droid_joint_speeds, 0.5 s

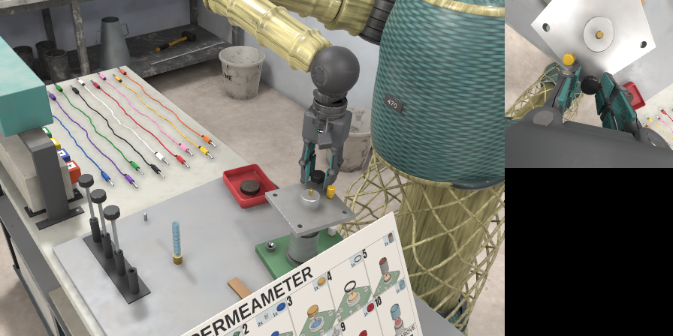R joints 108 19 83 123 -77 -80 -112, 493 114 212, 1 0 -100, 55 -84 0, 36. Torso joints 619. Base. Camera 1047 772 840, -41 -69 -59, -87 49 4

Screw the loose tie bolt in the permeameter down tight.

[-0.04, 0.00, 0.03, -0.01, -0.01, -0.04, -0.51, 0.81, 0.001, 0.000, 0.000, 0.000]
